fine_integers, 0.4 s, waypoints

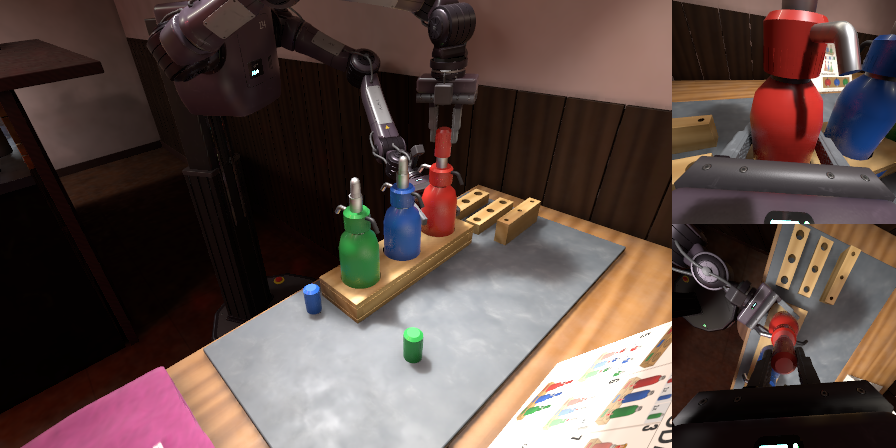R 637 -151 291, 0 0 -100, 100 -8 0, 32. L 639 -156 102, 62 -75 -23, -77 -64 0, 78. Base. Camera 714 -959 585, -33 78 -53, 94 34 -8
63684,-15065,29141,-23038,-21336,-27,3171,63906,-15571,10177,19188,-8970,15182,7809,0,0,0

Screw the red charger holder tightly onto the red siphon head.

63656,-15034,28641,-27628,-14938,-9,2235,63910,-15517,10206,19273,-9013,15190,6253,2,-3,4
